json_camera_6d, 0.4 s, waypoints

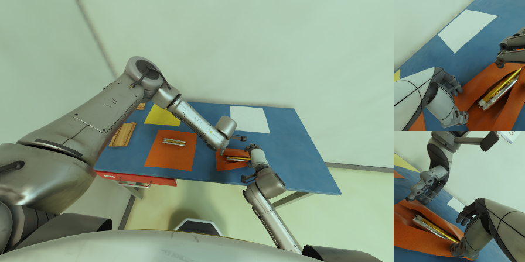R 269 138 698, 5 25 97, 9 -96 25, 50, tips 13 19 134, 25 84 135, 6 86 135, -11 89 131. L 139 105 733, -6 84 53, -18 52 -84, 44, tips 14 -21 134, 25 -81 135, 6 -81 135, -12 -82 132. Base. Head 6 50. Camera 799, 0 -64 -77
{"right": {"position": [0.269, 0.138, 0.698], "rotation": [-0.995, -0.073, 0.067, 0.087, -0.964, 0.250], "gripper": 0.050, "thumb": [0.013, 0.019, 0.134], "index": [0.025, 0.084, 0.135], "middle": [0.006, 0.086, 0.135], "ring": [-0.011, 0.089, 0.131]}, "left": {"position": [0.139, 0.105, 0.733], "rotation": [0.981, 0.149, -0.125, -0.185, 0.515, -0.837], "gripper": 0.044, "thumb": [0.014, -0.021, 0.134], "index": [0.025, -0.081, 0.135], "middle": [0.006, -0.081, 0.135], "ring": [-0.012, -0.082, 0.132]}, "base": [0.000, 0.000, 0.000], "head": [0.106, 0.874]}

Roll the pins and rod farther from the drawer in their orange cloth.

{"right": {"position": [0.269, 0.139, 0.697], "rotation": [-0.995, -0.073, 0.067, 0.088, -0.964, 0.250], "gripper": 0.059, "thumb": [0.012, 0.013, 0.134], "index": [0.025, 0.089, 0.135], "middle": [0.006, 0.089, 0.135], "ring": [-0.011, 0.089, 0.131]}, "left": {"position": [0.139, 0.105, 0.732], "rotation": [0.981, 0.149, -0.126, -0.186, 0.517, -0.835], "gripper": 0.044, "thumb": [0.014, -0.021, 0.134], "index": [0.025, -0.081, 0.135], "middle": [0.006, -0.082, 0.135], "ring": [-0.011, -0.081, 0.132]}, "base": [0.000, 0.000, 0.000], "head": [0.107, 0.874]}
